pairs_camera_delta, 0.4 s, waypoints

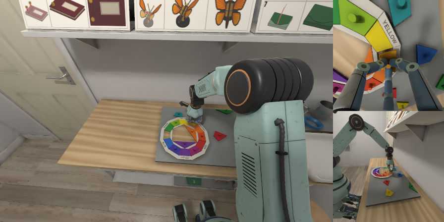R 171 63 768, 7 62 78, 90 -38 23, 7, tips 0 -11 146, 9 5 146, -12 7 146. Base. Camera 660, 0 -69 -72

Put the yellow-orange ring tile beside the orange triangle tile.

position x=+0 y=+1 z=+1 rotation rx=-0.7 ry=+0.5 rz=+1.3 grip=-7 thumb thumb_x=+0 thumb_y=+10 thumb_z=-5 index index_x=-12 index_y=-6 index_z=-7 middle middle_x=+13 middle_y=-9 middle_z=-8
